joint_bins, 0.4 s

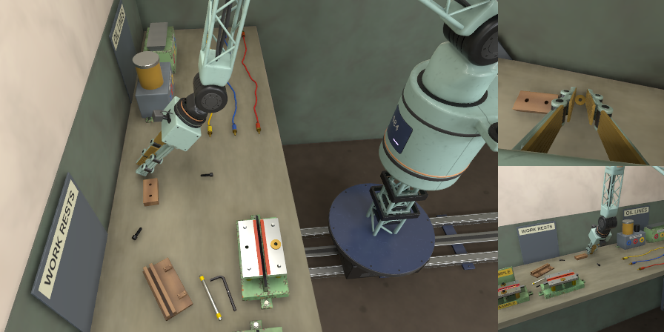R joints -4 55 111 0 -27 0, 967 66 29, 66 4 -75, 7 -100 0, 24. Torso joints 220. Base. Camera 718 784 849, -7 -64 -77, -100 10 0

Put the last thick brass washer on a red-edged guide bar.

126 119 132 131 132 127 27 128 128 128 128
